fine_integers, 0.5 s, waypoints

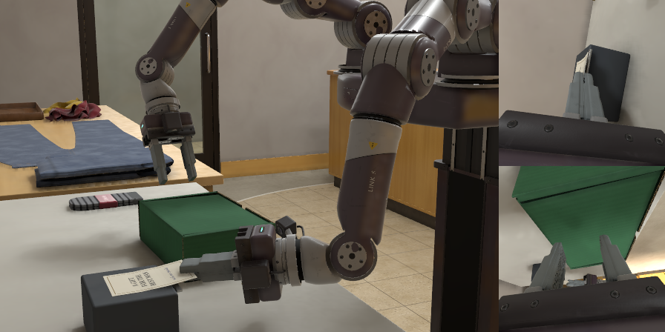R 540 -71 937, -4 50 -86, -100 -6 1, 48. L 623 298 884, 87 -48 -13, -15 0 -99, 0. Base. Camera 855 1122 1204, -36 -91 -20, -93 37 -1
54006,-7118,93666,-19935,18751,5511,4825,62319,29823,88416,-10714,16620,-15283,32,0,0,0

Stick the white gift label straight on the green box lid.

53905,-7117,93734,-19932,18863,5536,4825,58046,24797,95566,-10694,16658,-15263,0,-32,-19,3
